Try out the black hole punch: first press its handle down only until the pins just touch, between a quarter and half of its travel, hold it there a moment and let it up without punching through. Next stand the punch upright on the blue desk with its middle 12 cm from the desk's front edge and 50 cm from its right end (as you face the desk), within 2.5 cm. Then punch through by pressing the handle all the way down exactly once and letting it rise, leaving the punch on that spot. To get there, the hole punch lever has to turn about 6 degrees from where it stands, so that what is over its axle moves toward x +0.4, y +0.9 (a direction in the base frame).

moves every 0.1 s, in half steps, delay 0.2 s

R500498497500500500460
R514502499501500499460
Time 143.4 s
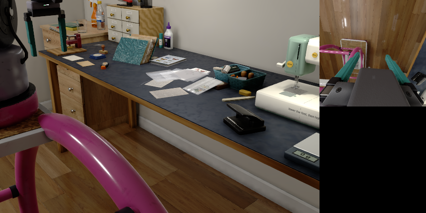C522 R419556495500600500577500563080e417413439

R537508501503502494460
R567516504505506491500
R592524505509506487460
R609530507509508484460
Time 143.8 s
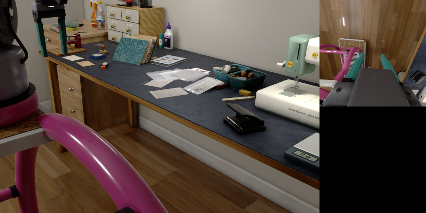C522 R425557496502600501578497562040e418413440

R612530507509508484500
R614530509509508484500
R612528507509506484500
R612528507509508481500
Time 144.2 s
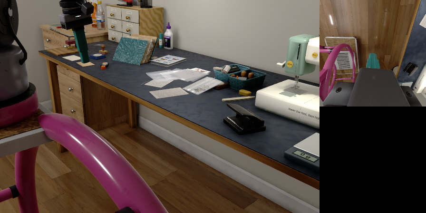C522 R448564498513599507581485557000e422416447

R611528509509508481500
R611528509509508484500
R614528509509508484500
R612528507510506482500
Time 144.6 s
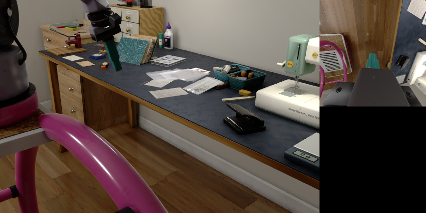C522 R472571500525596512581472552000e426422457

R611528509510506482500
R612528507509508484500
R611528509509508484500
R611528509509508484500
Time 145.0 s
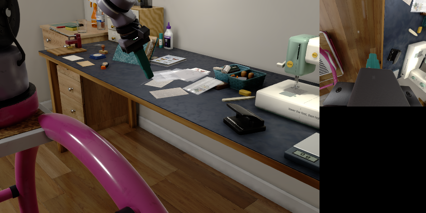C522 R496577502537592517580460545000e433431469

R612528507510508482500
R612526507509508481500
R611526509508506483500
R611526509509506484500
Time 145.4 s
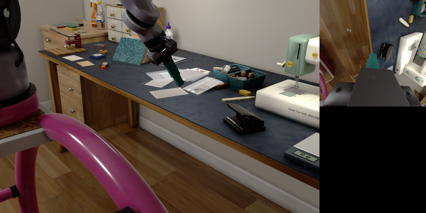C522 R520584504548586520577448537000e441444479

R611526506510508482500
R609528507510508482500
R608528509509508484500
R598522505509506487500
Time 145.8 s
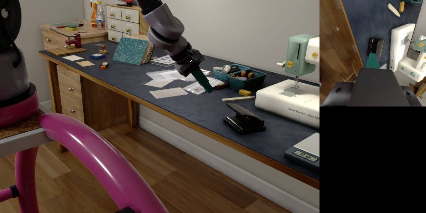C522 R544591507559578522572437530000e451458487

R574516505507504490500
R544508502504502493500
R516502501
hold
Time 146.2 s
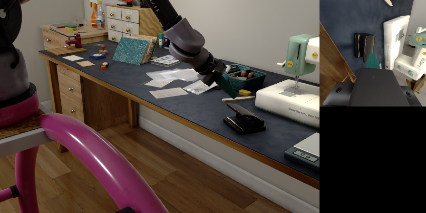C522 R563596508566572523567430524000e460473491

hold
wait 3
R498496496
hold
hold
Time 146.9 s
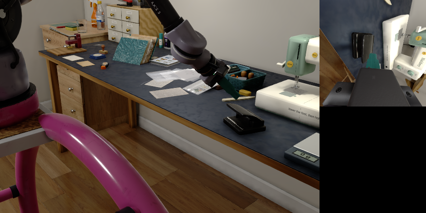C522 R564596508567571523567429523000e460474492

R499496499
hold
R499500499
R503510500
R504524501500502500500
R507536504
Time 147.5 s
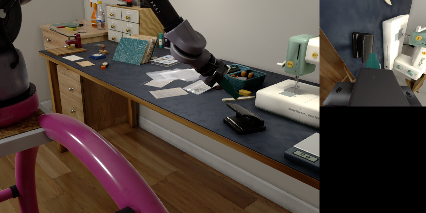C522 R564596508567571523567429524000e460474492

R506542505
R501536501
R496524499e505524507
R494518497e503516503
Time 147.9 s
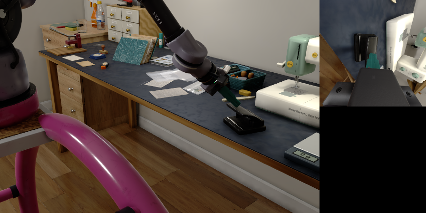C522 R565604509567571522567430523000e462482494

R496518499e503516503
Re504512501
hold
hold
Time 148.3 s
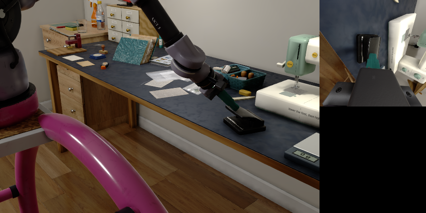C522 R564607509567570522567429523000e461485495

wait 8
R500500500
R501492501
R497480500
R490472496
R481470494
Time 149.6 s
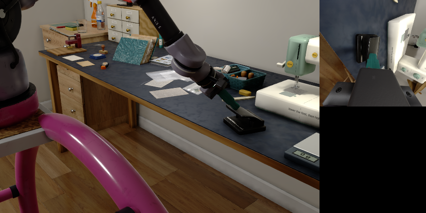C522 R565605509567570522567429523000e462484495

R483470492
R487482494
hold
hold
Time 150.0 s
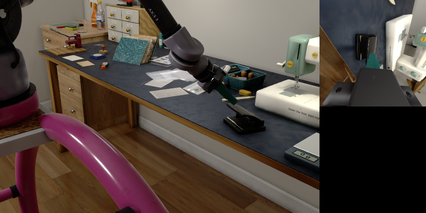C522 R562600508567571523567429523000e459478494

hold
R497502497504500493532
R497506497506500484500
R494510497509500476500
R493510496511500467500
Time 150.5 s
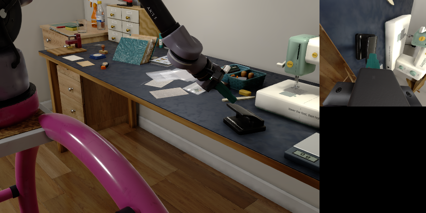C522 R561600508568570523566428522000e458479495

R490512496512500463500
R491510495512500463500
R493510493512500463500
R496510496511500464500e437626513
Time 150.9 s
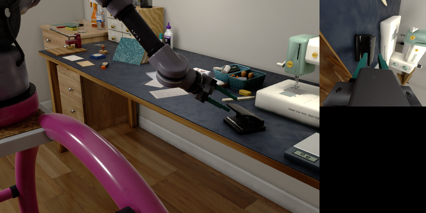C522 R560603508581552528549414517032e443499504

R507512501509500473500
R524512506506502481500
R539512511
R545510513
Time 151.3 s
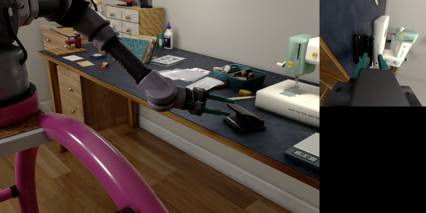C522 R560606508591529531528404510032e431523507

R540508509
R529506507
R516500503
R504498501
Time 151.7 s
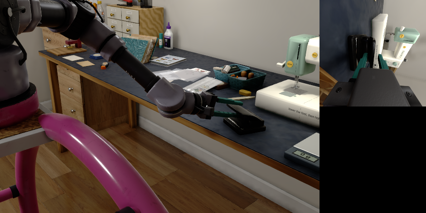C522 R568609511592525531524403508032e436530506

hold
hold
hold
R500496497
hold
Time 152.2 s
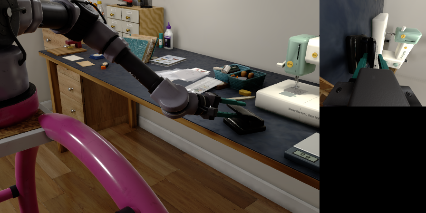C522 R570609511592525530524403508032e438531505

R501496496
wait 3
R501496499501498499468
hold
R500498497500500500500
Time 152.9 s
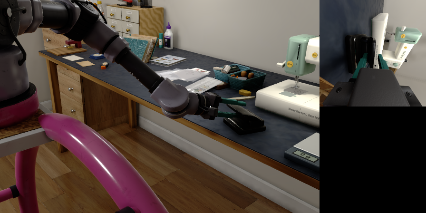C522 R570609511592525531524403508032e438531505

hold
hold
hold
hold
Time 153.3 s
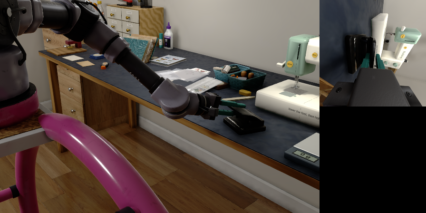C522 R570609511592525531524403508009e438531505

hold
R500488497
R500478497
R497464503
R493452510
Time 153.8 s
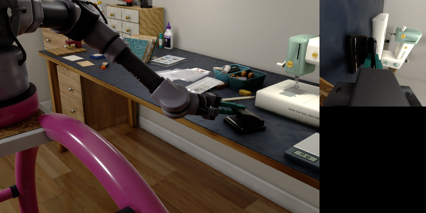C522 R570609511592525531524403508009e438531505

R481452526
R467466551501500499500
R459488566
R463512561e456522504
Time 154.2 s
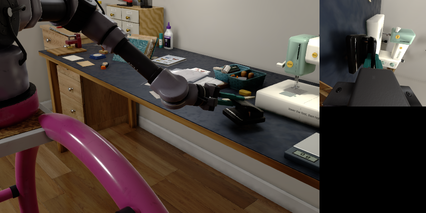C522 R569601514592526531524403509009e435524507

R474524541
R487526520
R496518504
hold
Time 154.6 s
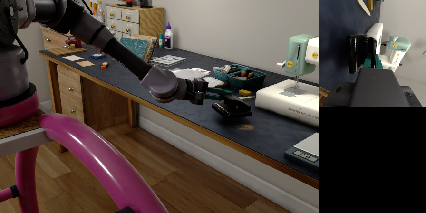C522 R562603526592525531524403508009e426527508

hold
hold
R498500496
R498504496
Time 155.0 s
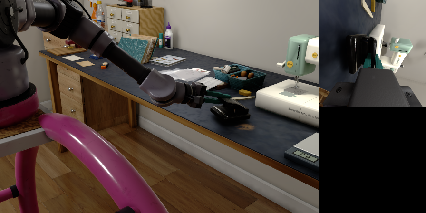C522 R561605527592525531524403508009e426529507

R499508499
R499510499
R500508497
R500506497
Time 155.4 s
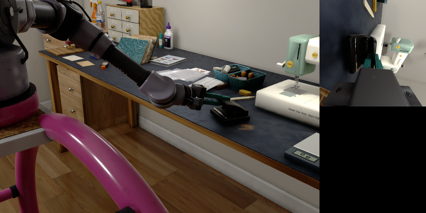C522 R561608527592525531524403508009e426531507

hold
hold
hold
R500496497500500500523
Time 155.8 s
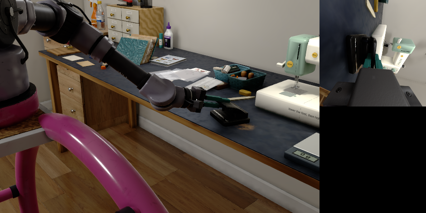C522 R561609527592525531524403508009e426533507

hold
hold
hold
hold
hold
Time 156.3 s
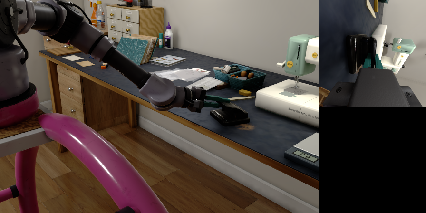C522 R561609527592525531524403508009e426533507

R491496495
R478492491
R464488486
R450484481
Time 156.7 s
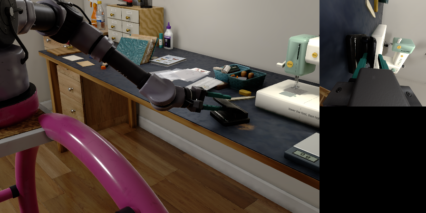C522 R560609526592525531524403508032e425533507

R450480481499500504500
R464476486495500514500
R483478492494502522500
R494482497494502522500
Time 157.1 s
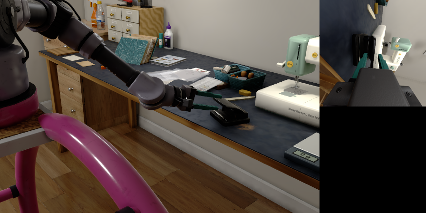C522 R551606523591526531525404509032e417528508

R501486499495500514500
R500492497
hold
hold
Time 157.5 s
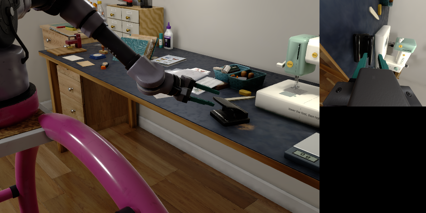C522 R549603523587540529538408513032e422511508

hold
hold
R506494500498500509468
R510492501495500517500
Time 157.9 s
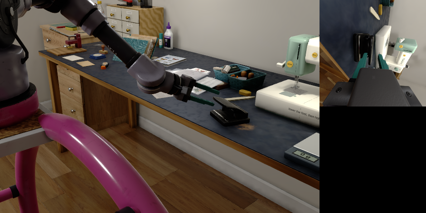C522 R549603523587540529538408513032e423510508

R517490502493500526500
R516490503489500533500
R520488502488500537500
R519490503489500536500
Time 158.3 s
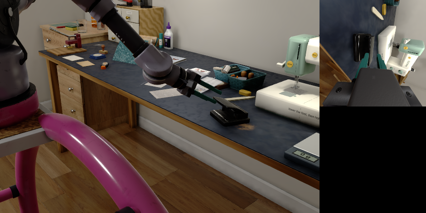C522 R551602524580553527550415517009e431500507

R517504502493498523500
R511520502498498511500
R501534501
R496536496
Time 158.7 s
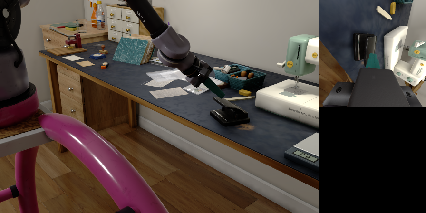C522 R555602525568570523566428523000e450482499

R490538496
R493542496
R496540496
R497536497499500501500
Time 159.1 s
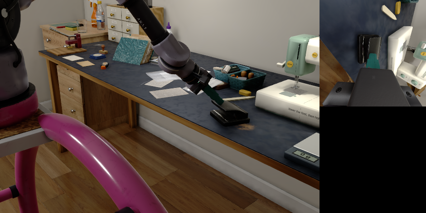C522 R554608524567570523567429522000e452487499

R500528497
hold
hold
R501518499
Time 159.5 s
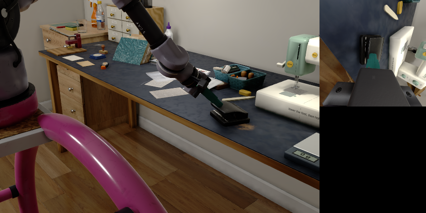C522 R554610524568570523566428522000e451490500

R503506500
R506490500
R507476501
R506466500
R499460499
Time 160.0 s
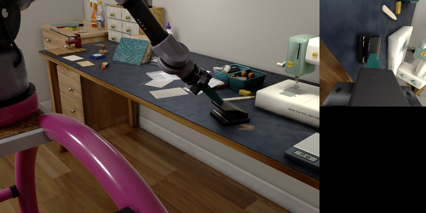C522 R555607525567570523566429523000e451487500

R491458495
R490460493
R491476495
hold
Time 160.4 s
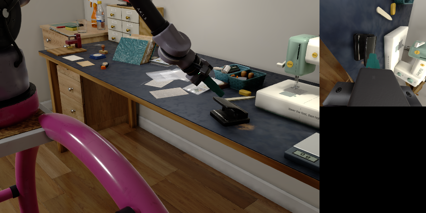C522 R554599525567571523567429523000e451480498

hold
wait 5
R483484492500500500540
R465468488500500500540
R445448480500500500540
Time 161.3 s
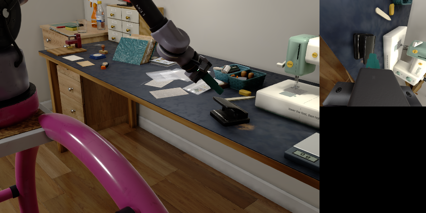C522 R553598524567571523567429523000e450477497

R434436475500500500540
R425430472500500500540
R427432474500500500540e435432476
R439444477500502500540e448444477
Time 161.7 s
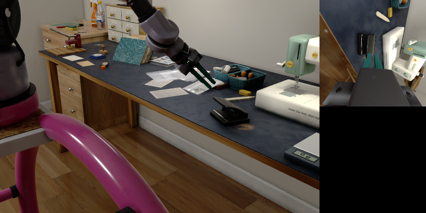C522 R543588521567571523567429523024e440467495

R458460484e459462482
R478478491500500500500e477484493
hold
hold
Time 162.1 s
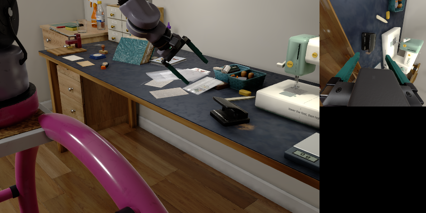C522 R530577517567571523567429523080e429455490

R500498497
hold
hold
R499498499
hold
